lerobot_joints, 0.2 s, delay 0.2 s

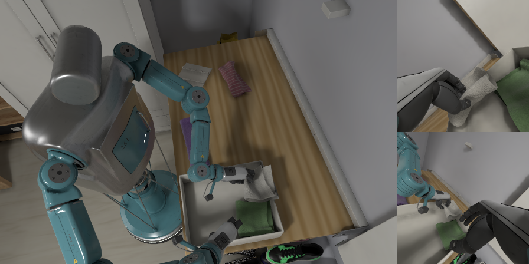R joints 57 49 -42 87 98 -68 -25, 524 -221 1023, -11 30 -95, 63 76 17, 49, tips 15 15 124, 21 79 125, 4 79 125. L joints 66 0 -97 73 3 -95 108, 563 13 891, 40 18 -90, -82 -37 -44, 8, tips 14 -36 124, 21 -58 124, 4 -60 125. Torso joints 350. Base. Camera 592 -408 1915, -23 50 -84, 96 27 -11
{"right_j1.pos": 56.7, "right_j2.pos": 49.3, "right_j3.pos": -42.5, "right_j4.pos": 87.0, "right_j5.pos": 98.4, "right_j6.pos": -67.6, "right_j7.pos": -24.9, "right_grip.pos": 51, "right_thumb_x.pos": 14.6, "right_thumb_y.pos": 14.7, "right_thumb_z.pos": 124.3, "right_index_x.pos": 21.1, "right_index_y.pos": 78.9, "right_index_z.pos": 125.4, "right_middle_x.pos": 4.2, "right_middle_y.pos": 79.1, "right_middle_z.pos": 125.0, "left_j1.pos": 66.4, "left_j2.pos": -0.3, "left_j3.pos": -96.9, "left_j4.pos": 73.5, "left_j5.pos": 2.7, "left_j6.pos": -95.0, "left_j7.pos": 107.9, "left_grip.pos": 8, "left_thumb_x.pos": 13.9, "left_thumb_y.pos": -36.3, "left_thumb_z.pos": 123.5, "left_index_x.pos": 21.1, "left_index_y.pos": -58.4, "left_index_z.pos": 124.4, "left_middle_x.pos": 3.9, "left_middle_y.pos": -59.9, "left_middle_z.pos": 124.8, "t1.pos": 349.5, "forward.pos": 0.0, "left.pos": 0.0, "turn_left.pos": 0.0}

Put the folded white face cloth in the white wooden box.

{"right_j1.pos": 56.6, "right_j2.pos": 49.3, "right_j3.pos": -42.5, "right_j4.pos": 87.0, "right_j5.pos": 98.4, "right_j6.pos": -67.5, "right_j7.pos": -24.9, "right_grip.pos": 52, "right_thumb_x.pos": 14.8, "right_thumb_y.pos": 15.0, "right_thumb_z.pos": 124.3, "right_index_x.pos": 21.1, "right_index_y.pos": 78.8, "right_index_z.pos": 125.4, "right_middle_x.pos": 4.2, "right_middle_y.pos": 78.6, "right_middle_z.pos": 124.9, "left_j1.pos": 64.8, "left_j2.pos": -1.0, "left_j3.pos": -97.6, "left_j4.pos": 73.9, "left_j5.pos": 1.5, "left_j6.pos": -96.3, "left_j7.pos": 109.0, "left_grip.pos": 0, "left_thumb_x.pos": 16.7, "left_thumb_y.pos": -45.8, "left_thumb_z.pos": 120.9, "left_index_x.pos": 20.3, "left_index_y.pos": -52.9, "left_index_z.pos": 122.9, "left_middle_x.pos": 4.1, "left_middle_y.pos": -56.0, "left_middle_z.pos": 123.2, "t1.pos": 349.5, "forward.pos": 0.0, "left.pos": -0.1, "turn_left.pos": 0.0}
